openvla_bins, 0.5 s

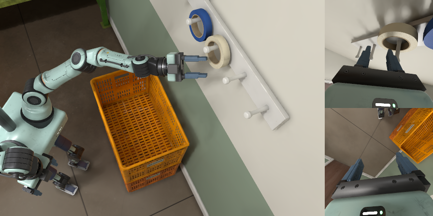R -395 235 947, -6 42 90, 35 -84 42, 94. L 139 -139 954, 95 5 -30, -5 -94 -33, 46. Camera 2237, 6 -43 -90

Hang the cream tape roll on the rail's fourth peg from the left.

128 128 128 128 128 128 255 70 146 149 128 128 128 125
